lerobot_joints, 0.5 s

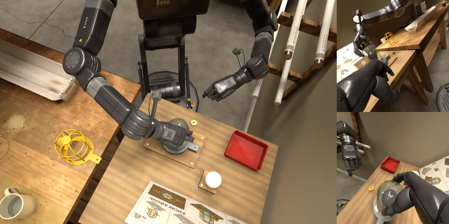R joints 65 27 -60 70 97 -71 -18, 521 -61 146, -34 22 -91, 53 85 0, 79, tips 15 -1 126, 24 93 126, 6 93 125, -10 40 59, -21 40 54. L joints 10 41 -22 113 84 -64 -39, 347 122 58, -6 -35 -94, -36 88 -31, 27, tips 15 -18 124, 16 -76 125, 6 -44 74, -10 -40 66, -22 -39 60. Torso joints 391. Base. Camera 789 -173 947, -39 10 -91, 16 99 4
{"right_j1.pos": 65.0, "right_j2.pos": 27.3, "right_j3.pos": -60.0, "right_j4.pos": 70.3, "right_j5.pos": 97.1, "right_j6.pos": -71.1, "right_j7.pos": -18.2, "right_grip.pos": 82, "right_thumb_x.pos": 14.6, "right_thumb_y.pos": -1.4, "right_thumb_z.pos": 125.6, "right_index_x.pos": 23.5, "right_index_y.pos": 92.5, "right_index_z.pos": 125.7, "right_middle_x.pos": 6.0, "right_middle_y.pos": 92.5, "right_middle_z.pos": 125.2, "right_ring_x.pos": -9.7, "right_ring_y.pos": 40.5, "right_ring_z.pos": 59.3, "right_little_x.pos": -21.2, "right_little_y.pos": 39.9, "right_little_z.pos": 53.5, "left_j1.pos": 10.1, "left_j2.pos": 41.3, "left_j3.pos": -22.4, "left_j4.pos": 113.0, "left_j5.pos": 84.4, "left_j6.pos": -63.5, "left_j7.pos": -39.4, "left_grip.pos": 28, "left_thumb_x.pos": 15.2, "left_thumb_y.pos": -17.5, "left_thumb_z.pos": 124.2, "left_index_x.pos": 15.5, "left_index_y.pos": -75.8, "left_index_z.pos": 125.5, "left_middle_x.pos": 6.3, "left_middle_y.pos": -43.6, "left_middle_z.pos": 74.1, "left_ring_x.pos": -9.9, "left_ring_y.pos": -40.0, "left_ring_z.pos": 66.1, "left_little_x.pos": -21.5, "left_little_y.pos": -38.8, "left_little_z.pos": 59.7, "t1.pos": 391.1, "forward.pos": 0.0, "left.pos": 0.0, "turn_left.pos": 0.0}

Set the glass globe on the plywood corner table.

{"right_j1.pos": 74.2, "right_j2.pos": 31.2, "right_j3.pos": -57.6, "right_j4.pos": 74.3, "right_j5.pos": 100.0, "right_j6.pos": -77.5, "right_j7.pos": -8.5, "right_grip.pos": 67, "right_thumb_x.pos": 15.9, "right_thumb_y.pos": 19.1, "right_thumb_z.pos": 126.9, "right_index_x.pos": 22.7, "right_index_y.pos": 81.5, "right_index_z.pos": 126.3, "right_middle_x.pos": 6.0, "right_middle_y.pos": 81.7, "right_middle_z.pos": 124.7, "right_ring_x.pos": -10.2, "right_ring_y.pos": 41.9, "right_ring_z.pos": 56.6, "right_little_x.pos": -21.2, "right_little_y.pos": 41.0, "right_little_z.pos": 51.9, "left_j1.pos": 10.1, "left_j2.pos": 41.3, "left_j3.pos": -22.4, "left_j4.pos": 113.1, "left_j5.pos": 84.3, "left_j6.pos": -63.5, "left_j7.pos": -39.3, "left_grip.pos": 29, "left_thumb_x.pos": 15.3, "left_thumb_y.pos": -17.5, "left_thumb_z.pos": 124.2, "left_index_x.pos": 15.9, "left_index_y.pos": -75.7, "left_index_z.pos": 125.4, "left_middle_x.pos": 6.3, "left_middle_y.pos": -44.0, "left_middle_z.pos": 74.2, "left_ring_x.pos": -10.0, "left_ring_y.pos": -40.1, "left_ring_z.pos": 66.2, "left_little_x.pos": -21.0, "left_little_y.pos": -38.8, "left_little_z.pos": 59.1, "t1.pos": 390.9, "forward.pos": 0.0, "left.pos": 0.0, "turn_left.pos": 0.0}
